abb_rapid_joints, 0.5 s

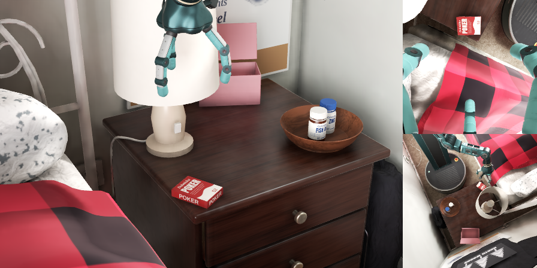R joints -47 20 73 -32 -68 -124, 429 299 808, 0 0 -100, -100 6 0, 125, tips 0 -71 153, 61 35 153, -61 35 153. Torso joints 736. Camera -506 783 1248, 77 -42 -47, -49 -87 -2
MoveAbsJ [-47.4,19.7,73.2,-32.3,-68.4,-123.7], vmax, fine, tool0;
g_MoveTo 125.2;
Set_thumb [0.0,-71.2,152.6];
Set_index [61.0,35.2,152.8];
Set_middle [-61.4,35.5,152.8];
Set_torso [736.3];

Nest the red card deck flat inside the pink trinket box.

MoveAbsJ [-47.0,19.6,73.2,-31.9,-67.3,-124.8], vmax, fine, tool0;
g_MoveTo 125.0;
Set_thumb [0.0,-70.8,152.0];
Set_index [61.5,35.2,152.7];
Set_middle [-61.4,36.2,152.7];
